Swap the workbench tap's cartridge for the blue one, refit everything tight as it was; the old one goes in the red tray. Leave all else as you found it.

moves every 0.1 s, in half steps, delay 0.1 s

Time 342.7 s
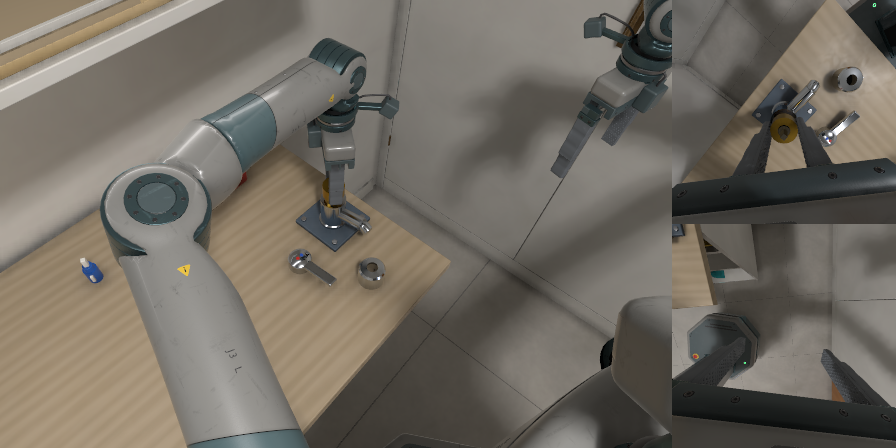C554 R613646392500600500582500557128e690584356 L505670391500600500534500406041e459597319

L498498496500362500500
L499498494500362500500
L499498494500362500500e514472499
L499498494500362500500
L499498494500362500500
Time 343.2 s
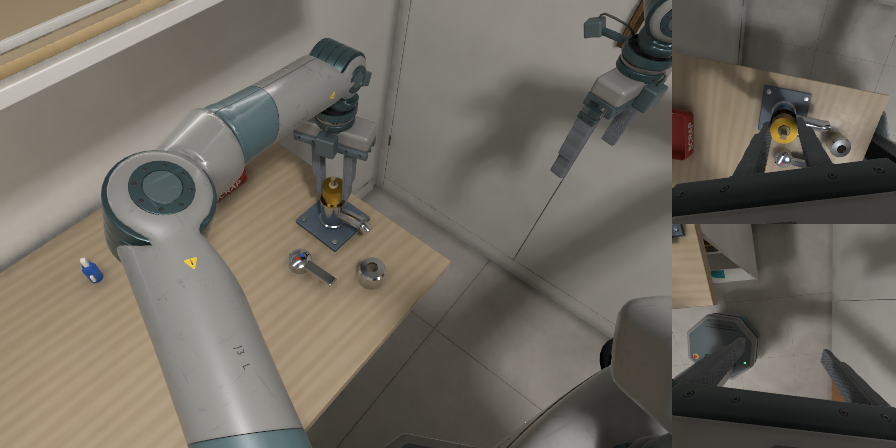C554 R613646393500600500582500557128e690584356 L505670391500600500598500482041e461591318

L499498494500364500500
L501498496500364500500
L501496496500364500500
L501496496500362500500
L501494496500362500500
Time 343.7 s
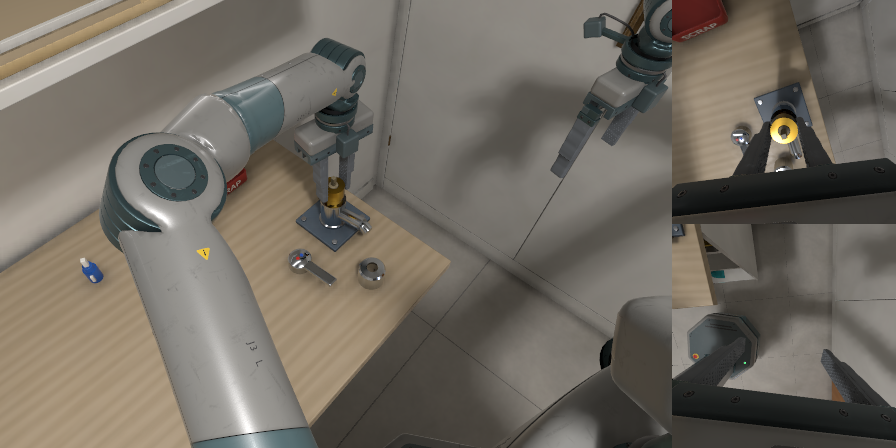C554 R613646392500600500582500557128e690584356 L504670391500600500565500576041e464585317

L501492496500362500500e530464499
L501492496500362500500
L501490496500362500500
L501490496500370500500
L501490496500410500500
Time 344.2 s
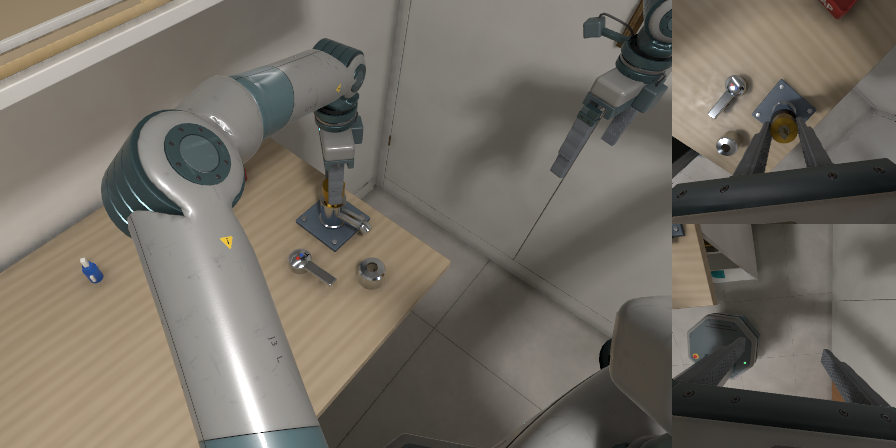C554 R613646393500600500582500557128e690584356 L504670391500600500466500594041e470577316

L500494497500454500500
L498498499
hold
hold
L500470497
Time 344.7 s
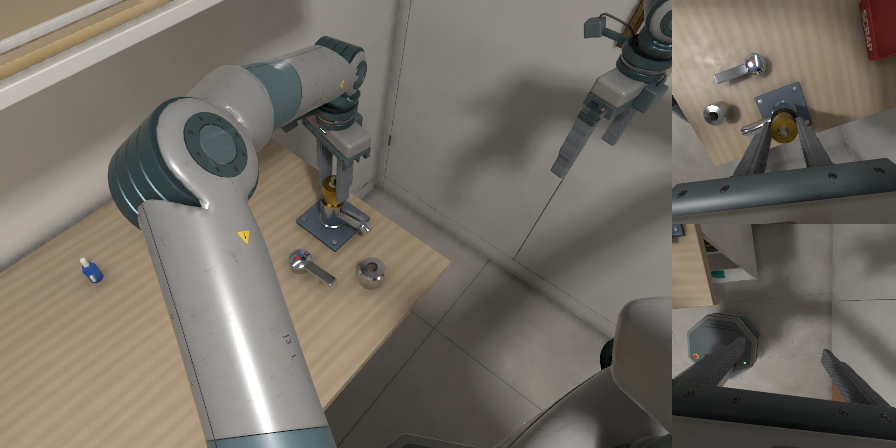C554 R613646392500600500582500557128e690584356 L505669391500600500440500580041e472576316

L499442494
L499418492500504500500
L496418483500510500500
L489444463500520500500
L481482438500528500500
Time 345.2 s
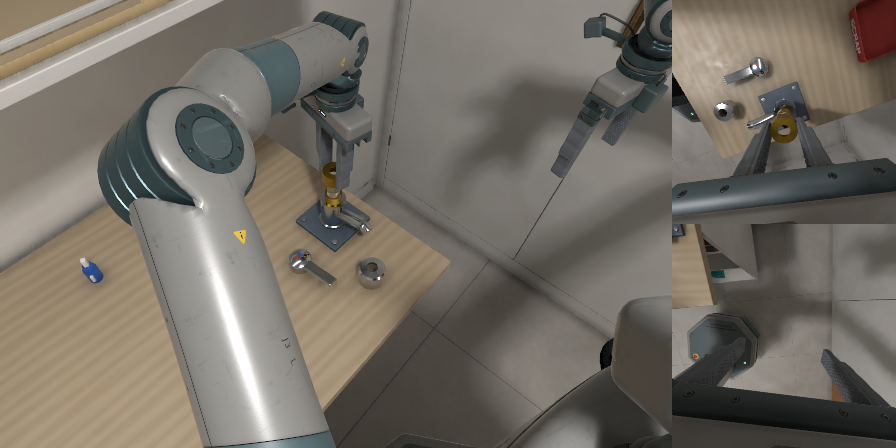C554 R613646392500600500582500557128e690584356 L504656390500600500443500582041e471569312

L474522412500534500500
L469548397500534500500
L468564388498534499500
L468572388498534499500
L469576389498534499500
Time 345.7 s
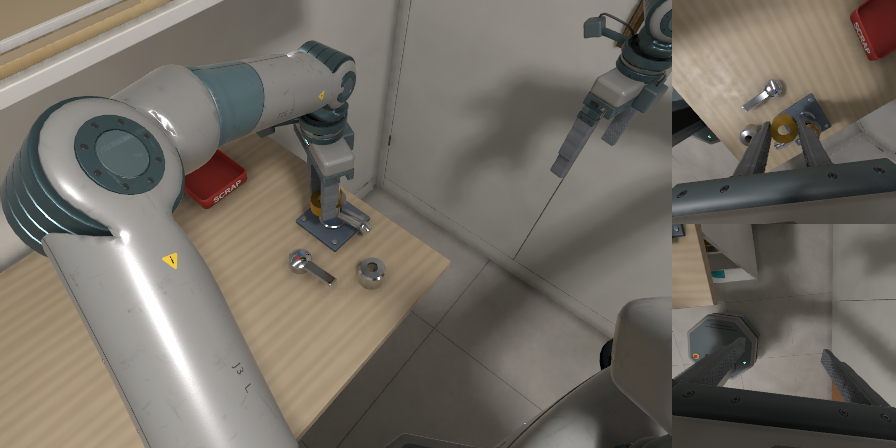C554 R613645392500600500582500557128e690584356 L498664370500600501465499594041e455566300

L470578392500534500500
L471580393499536502500
L472580399499536502500
L476580413498534499500
L481574432498532499500
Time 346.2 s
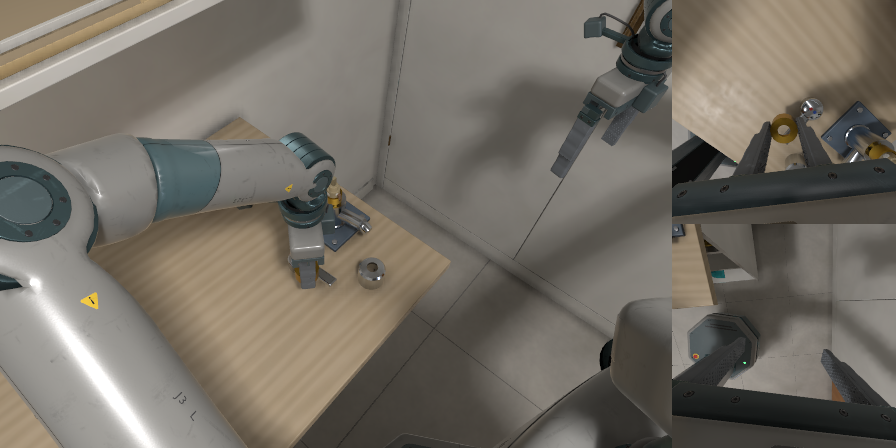C554 R613645392500600500582500557128e690584356 L492682348499600501492499600041e443570292

L489560457498522499500
L494544479
L498524493
hold
hold
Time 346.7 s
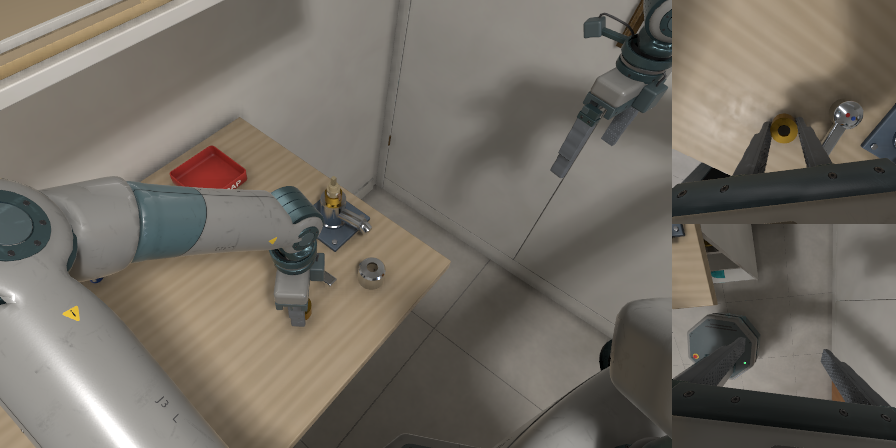C554 R613646392500600500582500557128e690584356 L490693341500600500504500600041e440575293

L500502497500500500513
hold
hold
hold
L500492497
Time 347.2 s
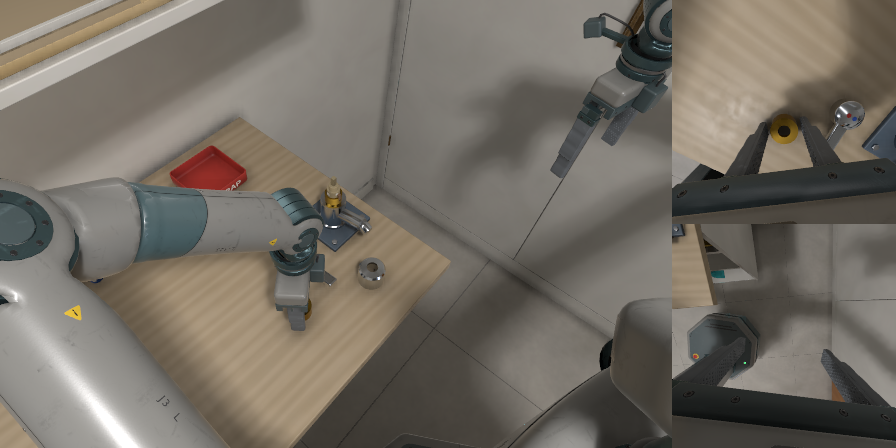C554 R613646392500600500582500557128e690584356 L490693341500600500504500600054e440576293

L498472499502502501500
L500446503502504501478
L505420522502514504500e520458488
L513406544501526508500e534458502
L523404570501534511500e546468522
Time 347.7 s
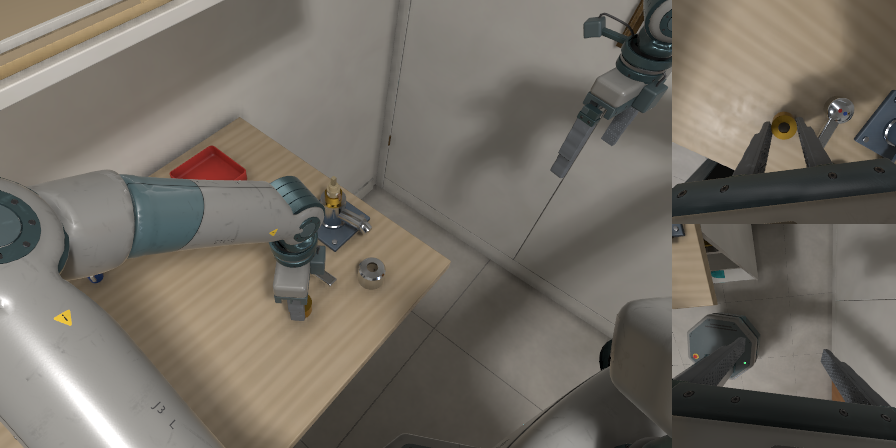C554 R613645392500600500582500557128e690584356 L490683343499600501509500600041e442569291

L530410587501538511500e553480536
L531418598502538510500e557488544
L533424602504538508500
L533428605505536509500
L533434608507538511500
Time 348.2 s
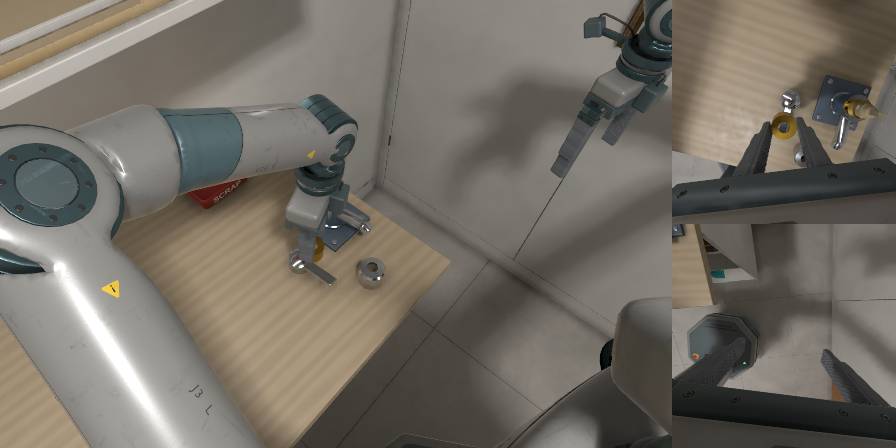C554 R613646393500600500582500557128e690584356 L497665363492600503537501593041e455566300

L534446613507538511500
L534466613508538509500
L528494598508534506500
L519520575508530506500
L510536542506520505500
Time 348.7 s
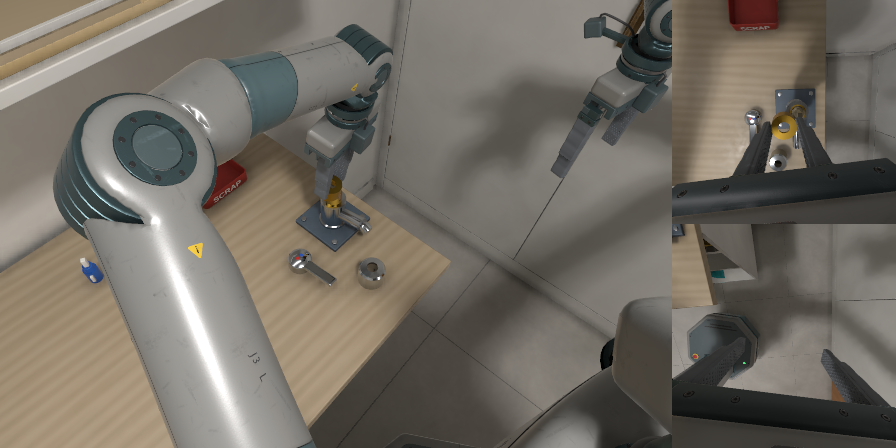C554 R613646392500600500582500557128e690584356 L503657386486599508561503579042e468572312

L510542534
L510540534
hold
hold
hold
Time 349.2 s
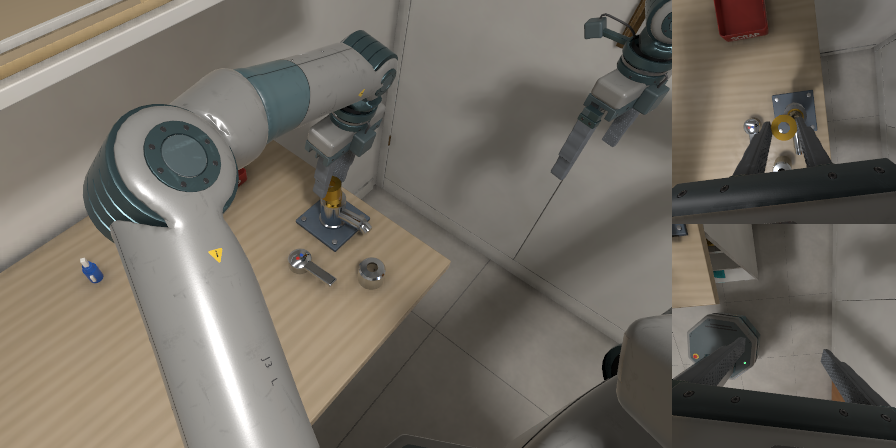C554 R613645391500600500582500557128e689584356 L502660386483598508565505576042e469574314

hold
hold
hold
L515514535
L515490535
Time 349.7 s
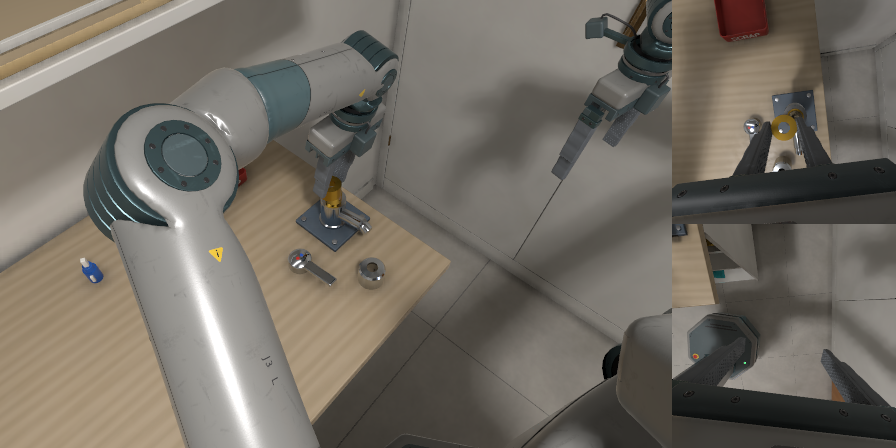C554 R613645391500600500582500557128e689584356 L502660386483598508565505576042e469574314

L511466537
L504446539512502495500
L487444541516504493500
L461470541515506494500
L420506525507510498500
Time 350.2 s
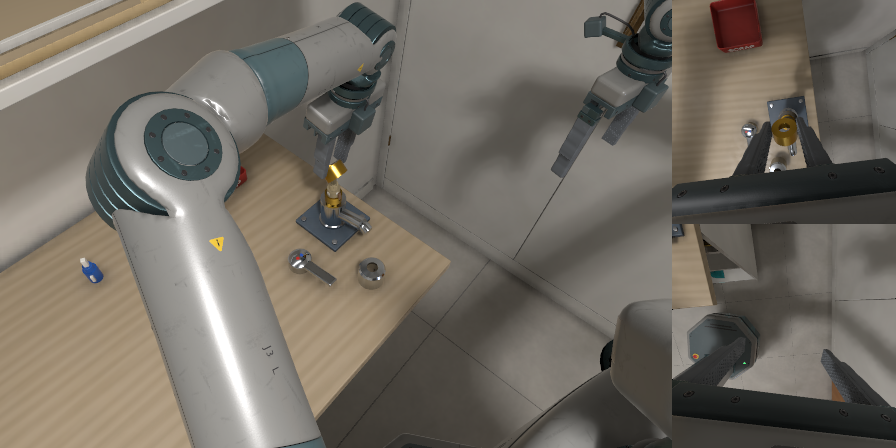C554 R614646393500600499582501557128e690584356 L501652394486598512568501574041e468572313

L394528522503512500500
L386538523501514498500
L386542528500516500500
L390536534502518501500
L387528537502520501500
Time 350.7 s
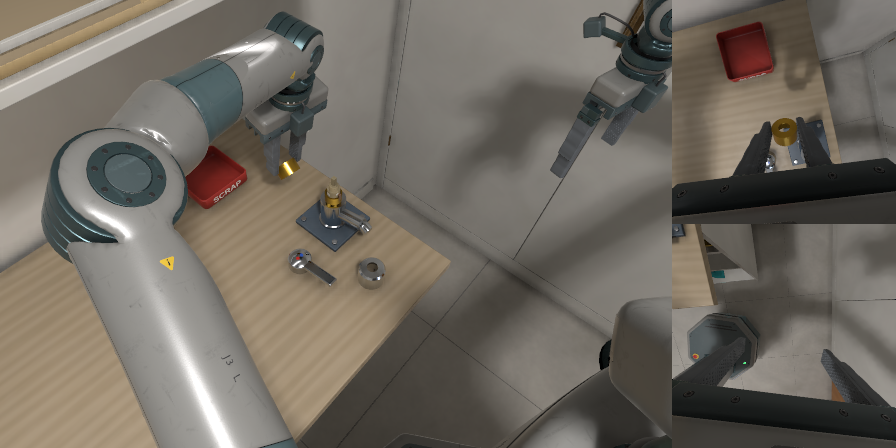C554 R613645392500600500582500557128e690584356 L477660399488598514575500566041e455582310

L383520538502518501500
L381514537502518501500
L381514537502516501500
L383516538502514501500
L400524534502512501500
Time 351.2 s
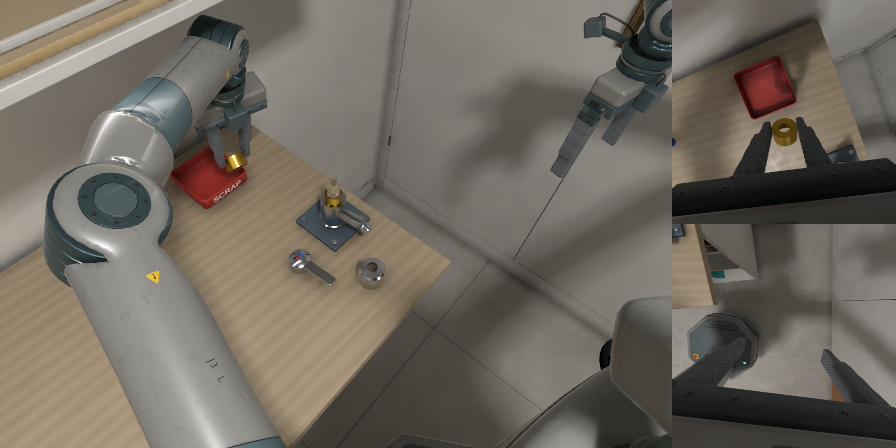C554 R613645392500600500582500557128e690584356 L451664408490598516583499555041e451593312

L422530526500508503500
L450528513500506503500
L475516505
hold
hold
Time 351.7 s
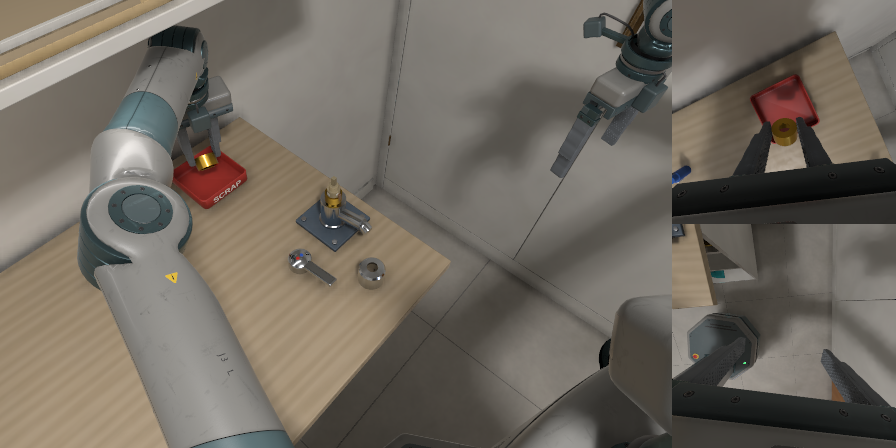C554 R613645392500600500582500557128e690584356 L440669412490598516586500551041e453601316

hold
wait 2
L501516496
L501534496
L501546496
L500544497
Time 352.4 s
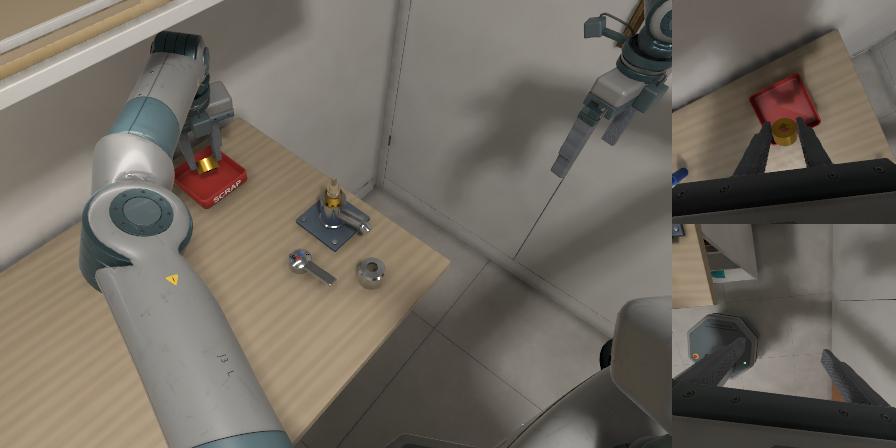C554 R613645392500600500582500557128e690584356 L440674412490598516586500551041e452603316

L500534497
L500524497
L501514496
L501500496
L499474494
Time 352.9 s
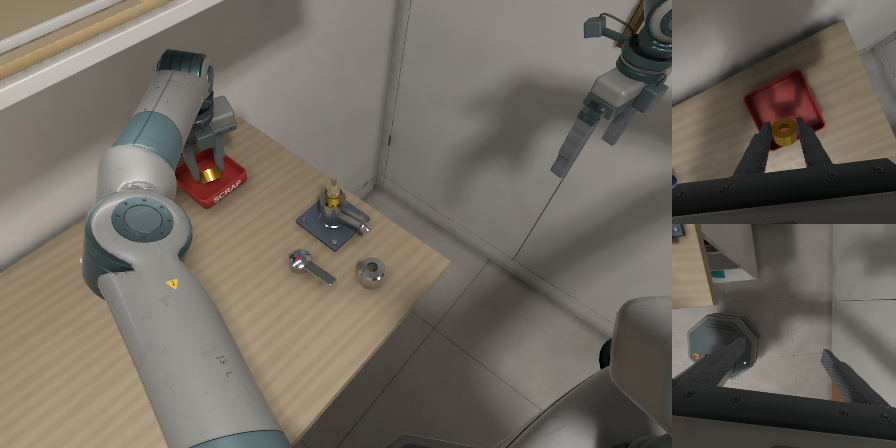C554 R613646392500600500582500557128e690584356 L440680412490598516586500551041e451606316

L495450491
L479438472498502499500e490462481
L459442449497504497500
L437456422495506496500
L424472404494508495500
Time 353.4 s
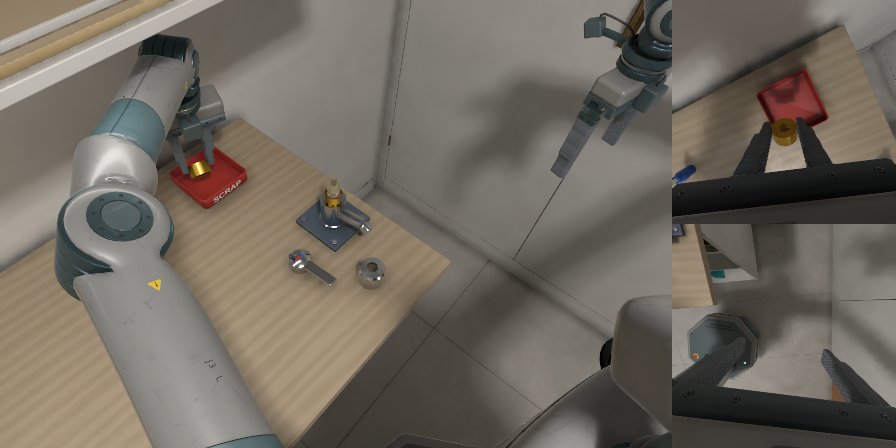C554 R613646392500600500582501557128e690584356 L434669405491598515587500550041e445598310

L416486395491510495500
L416492392489512494500
L416496392488514493500
L414498390487514494500
L413498392488514495500
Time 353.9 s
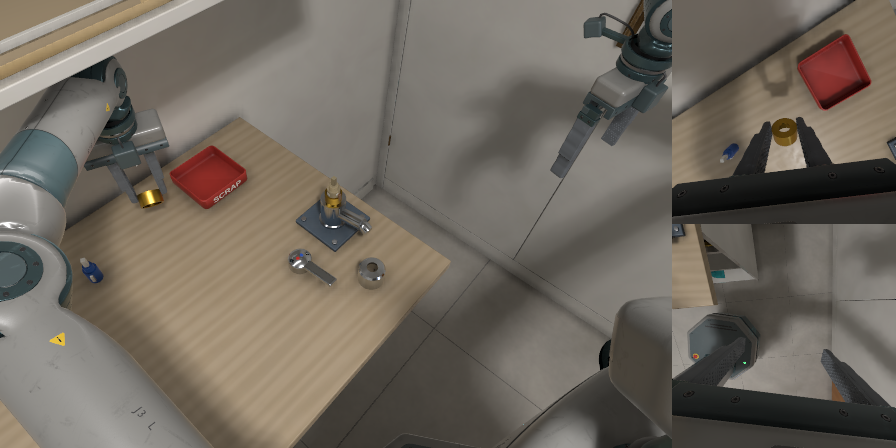C554 R613646392500600500582500557128e690584356 L415668382496600508591500541041e429596292

L413500392488514495500
L413506392490512497500
L417512396490510497500
L433524414493508496500e470512452
L451530439
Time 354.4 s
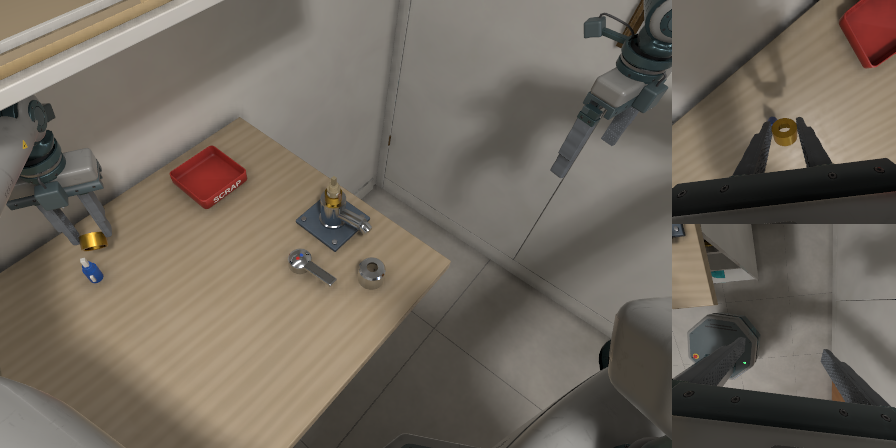C554 R613645392500600500582500557128e690584356 L397670360500600501594500533041e418598276

L474524466497502500500
hold
hold
hold
hold
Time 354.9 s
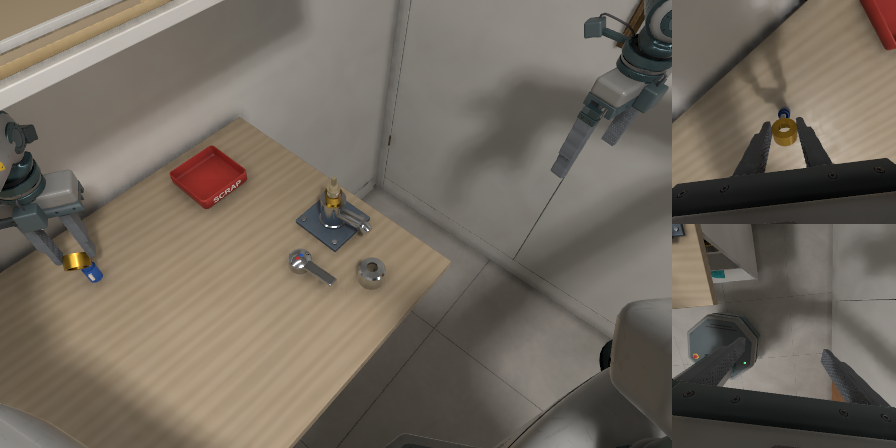C554 R613646392500600500582500557128e690584356 L394673356500600500595500532041e417598274

L498506509500512500500
L494512516500522500500
L494526516500522500500
L498544509
L500552503
L500538500
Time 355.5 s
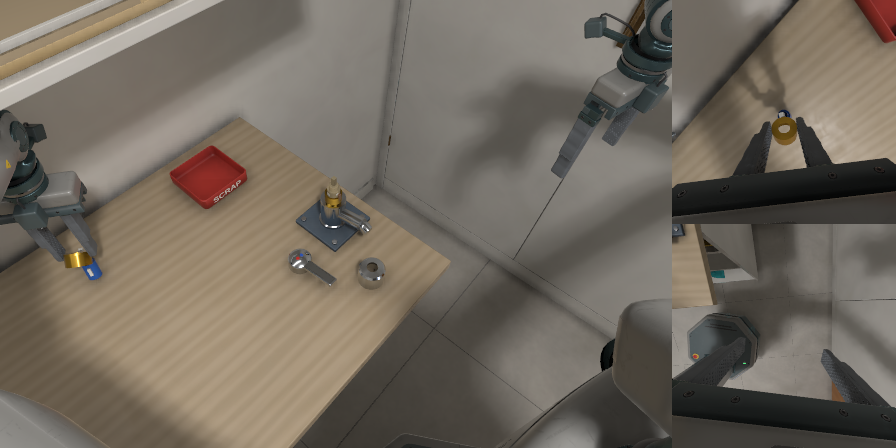C554 R613646393500600500582500557128e690584356 L393678359500600500598500522042e418602277

L501532496
L500532497
L498528499
L504508501
L516486503
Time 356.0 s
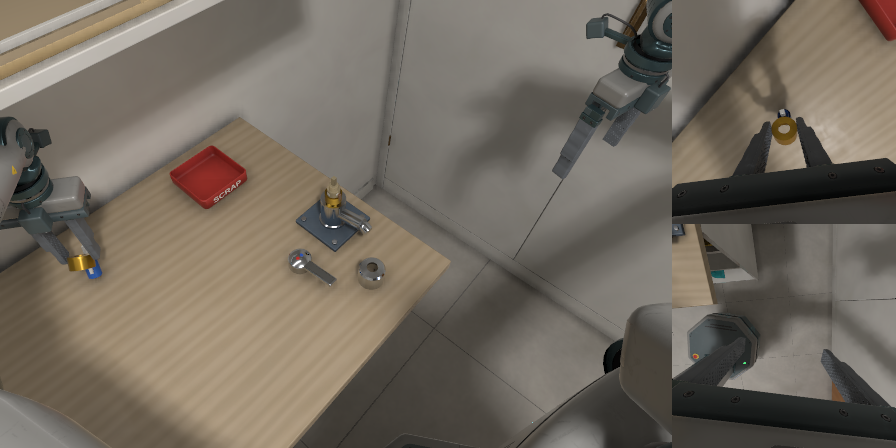C554 R613646392500600500582500557128e690584356 L393678359500600500598500521041e418602278

L548468508500496500500
L582452513500494500500
L613448517500490500500
L628458520501488498500
L632472523501484498500e524464525
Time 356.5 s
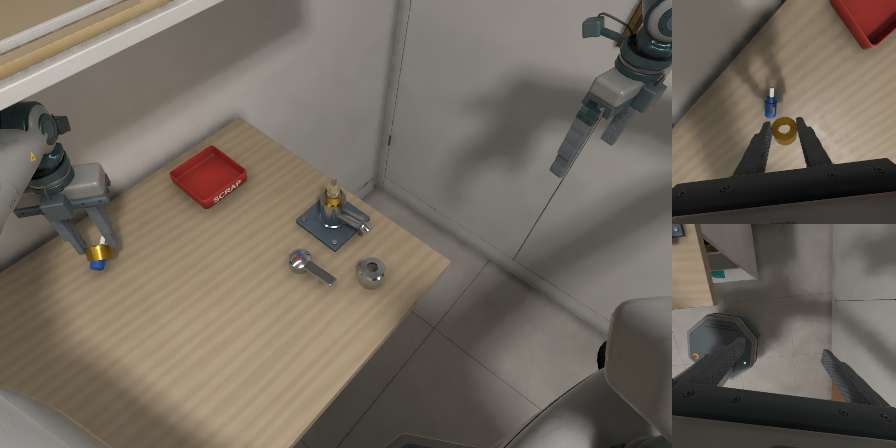C554 R613645392500600500582500557128e690584356 L408671362499600500597501526041e420595278

L630480524500482497500e530466530
L632480523498480499500
L632480523500478500500
L634478522500476500500
L632480523501476498500
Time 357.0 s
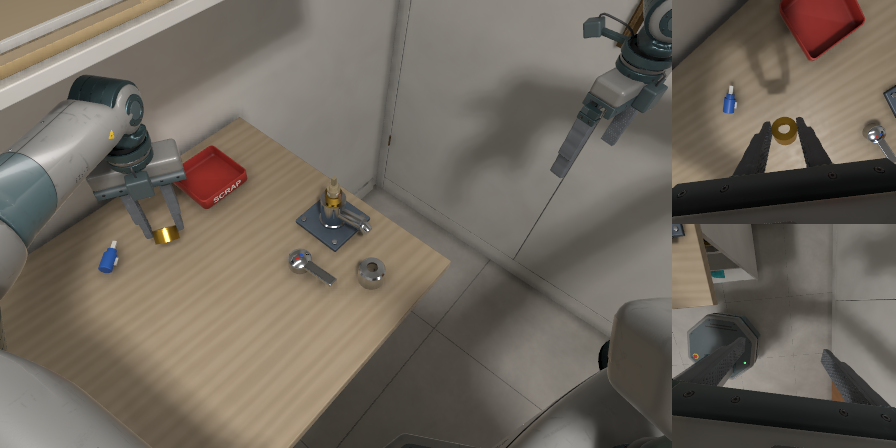C554 R613646393500600500582500557128e690584356 L437667368499600500592501540041e427587285

L632482523501476498500
L630482524501476498500
L633480524500476497500e562470556
L632476525498476499500
L629470529500476500500
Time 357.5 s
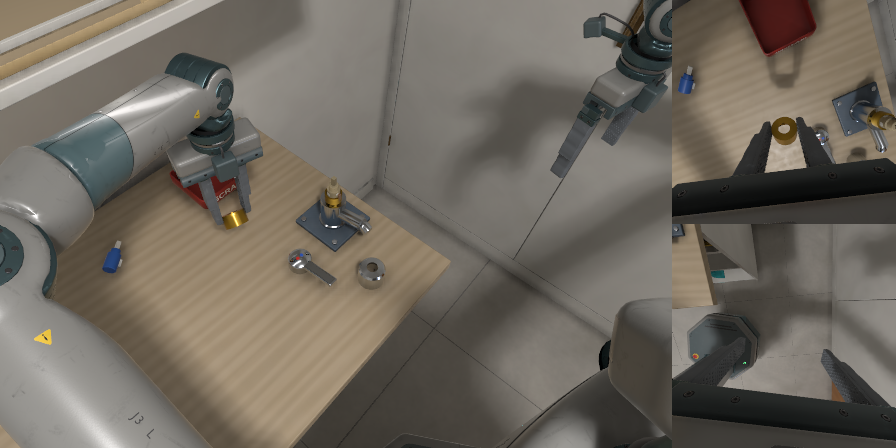C554 R613645392500600500582500557128e690584356 L466663374500600500583500556041e439580296

L625468533500478500500
L622462541501480498500
L617460550501482498500
L607472565501484498500
L595492573500488500500
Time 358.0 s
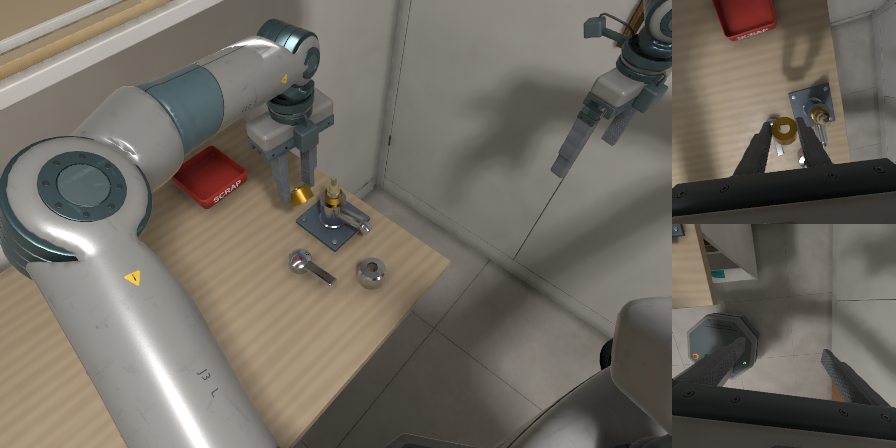C554 R613645392500600500582500557128e690584356 L493655383500600500573500569041e458576309

L575518567500490500500
L552532550
L532534537507496498500
hold
hold
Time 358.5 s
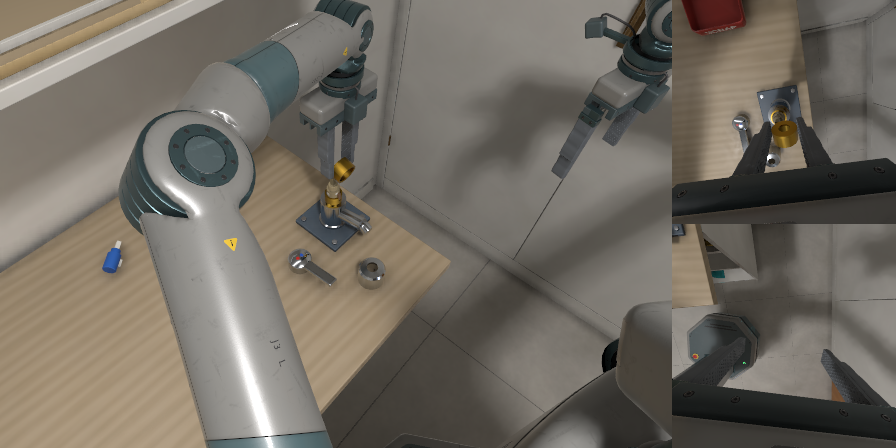C554 R613646392500600500582500557128e690584356 L507659396500600499569501573042e471582319

hold
hold
hold
L495464496
L492432494500500503500
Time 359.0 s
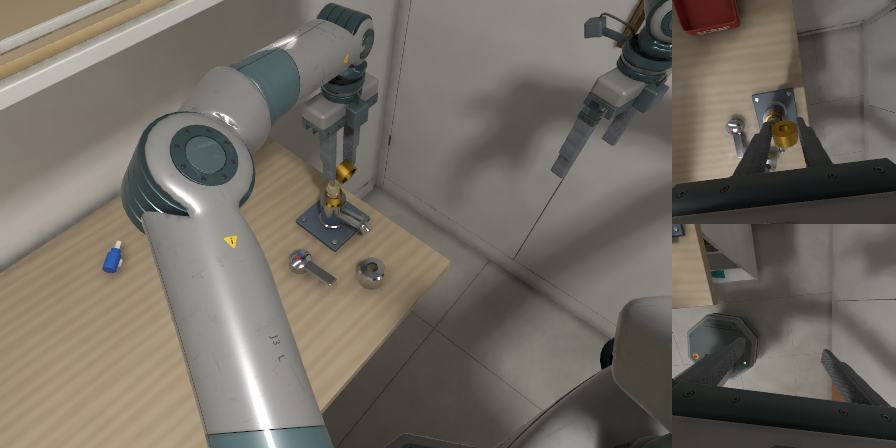C554 R613645392500600500582500557128e690584356 L507659396500600500569499573041e470582319

L467424478511500512500
L439444458521498522500e463424438
L416468444527496527500e447418423
L409484441527496530500
L410496442529496531500
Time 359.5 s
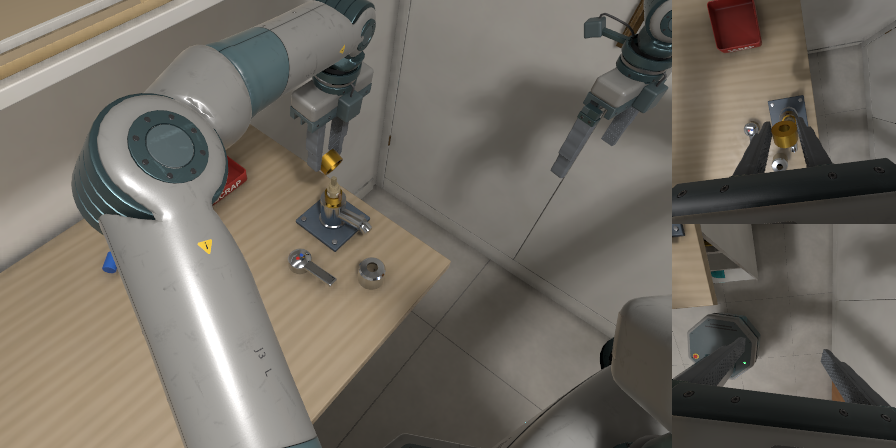C554 R613645392500600500582500557128e690584356 L496648390487598512567500574041e463566305

L414504445527496533500
L415510446527496533500
L417516447527496533500
L418524448527496533500
L418530448527496533500
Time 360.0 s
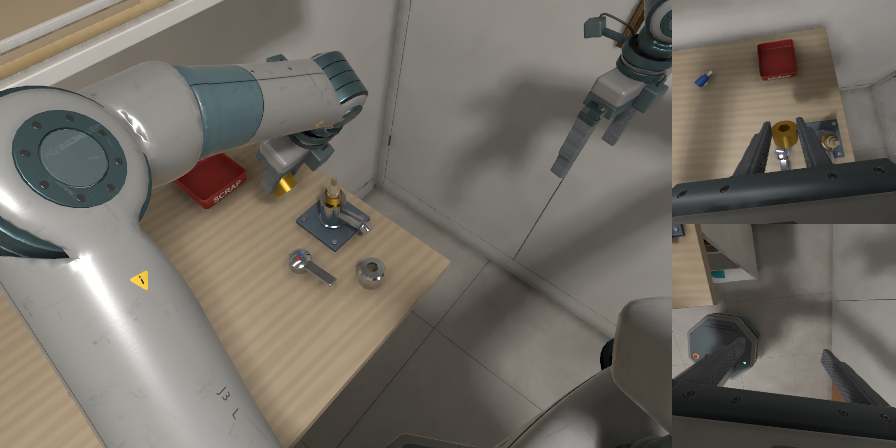C554 R613645392500600500582500557128e690584356 L477650378463587532565500576041e458554292

L421540448527496533500e482506490
L424546448527496533500e457542506
L427554450527496533500e429586520
L427560453527496533500e415620528
L429566454529496534500e411648533
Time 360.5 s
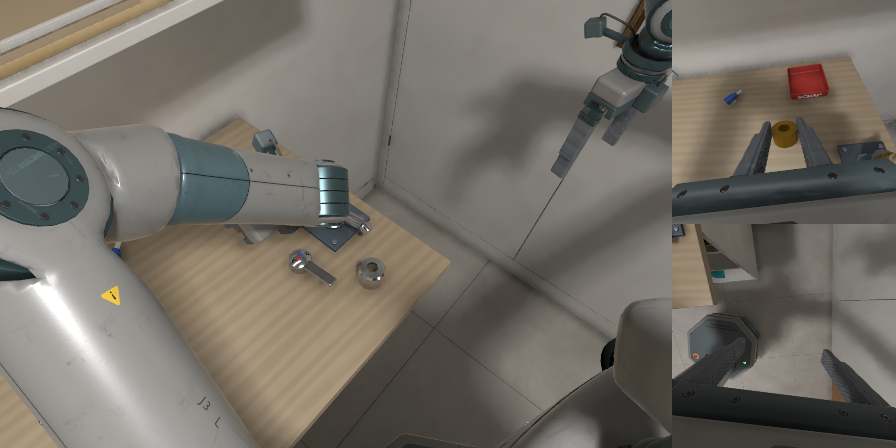C554 R613646392500600500582500557128e690584356 L460660367442567547563500578041e447565292

L432570454529496534500e428654537
L434578454528496536500
L442580457526496534500
L460574470519498524500
L481562485e505574532
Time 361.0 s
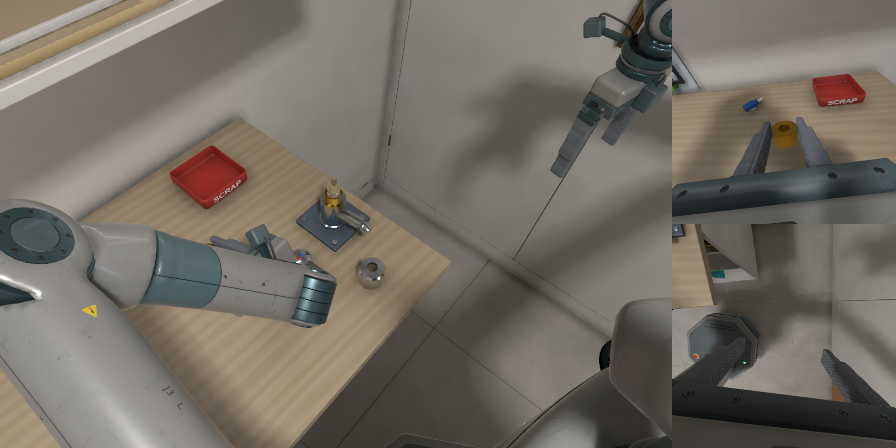C554 R613645392500600500582500557128e690584356 L445677358427540556561500579041e437595300

L494546492
L498532496
L500522497
L500516497
hold
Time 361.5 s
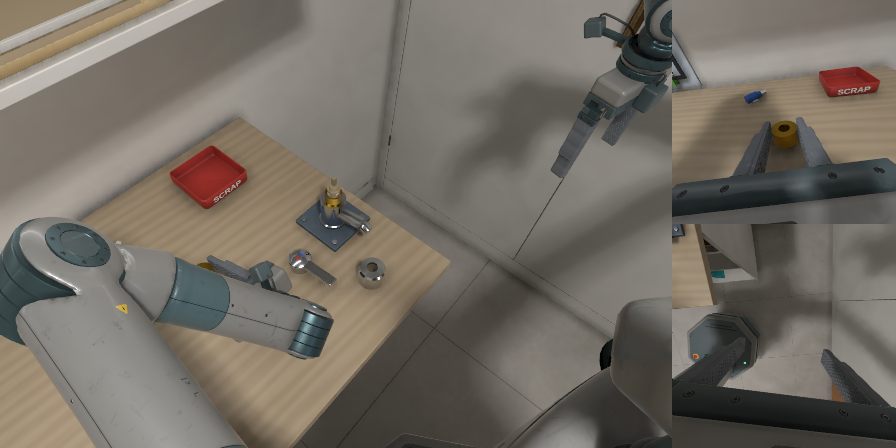C554 R613646392500600500582500557128e690584356 L444686357426536557561500580041e437602303

hold
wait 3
L501500498
hold
L500502500
hold
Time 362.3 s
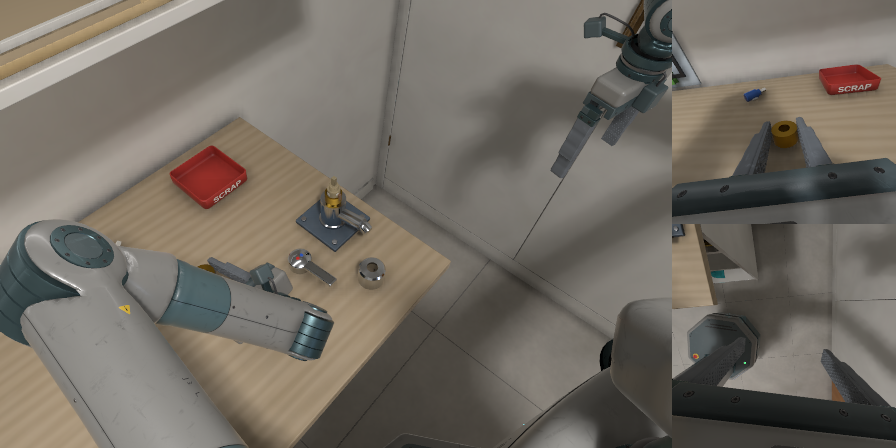C554 R613645392500600500582500557128e690584356 L444687357426536557561500580041e437603304

hold
L500502497500500500517
hold
L498500499
hold
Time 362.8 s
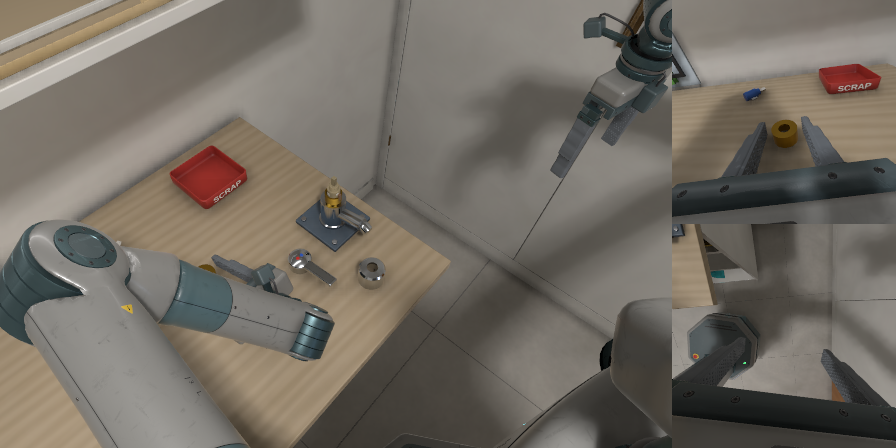C554 R613646393500600500582500557128e690584356 L444688357425535557561500580058e437603304

L500494497
L502484494
L505470494498500499500
L508452496497500495500e498450483
L513442503492500488500e497430472
